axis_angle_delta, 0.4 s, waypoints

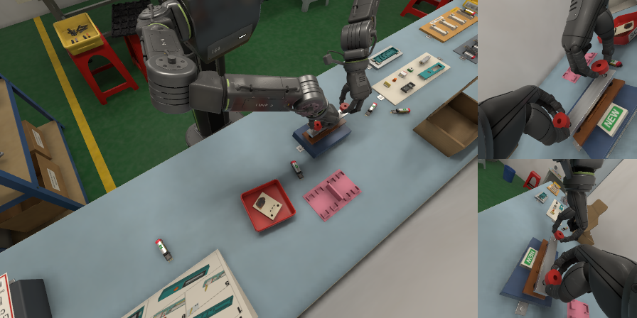R 539 15 116, 0 0 -100, 35 94 0, 22, tips 13 23 104, 20 57 105, 5 57 105, -8 35 48, -18 34 43. L 548 139 116, 0 0 -100, -94 33 0, 21, tips 12 -20 104, 20 -52 106, 5 -54 105, -8 -35 48, -18 -34 43. Base. Camera 703 -424 675, -36 28 -89, 63 78 -1

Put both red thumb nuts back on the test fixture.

right position: 0.0 0.1 -0.1; gripper: 0.7; thumb: 0.1 1.7 -0.5; index: -0.1 -0.8 -0.2; middle: 0.0 -0.9 -0.3; ring: 0.0 0.0 0.1; little: 0.0 0.0 0.0
left position: 0.0 0.1 -0.1; gripper: 0.7; thumb: 0.2 -1.9 -0.5; index: -0.2 1.0 -0.3; middle: 0.0 0.8 -0.3; ring: 0.0 0.0 0.1; little: 0.0 0.0 0.0
base: 0.0 0.0 0.0
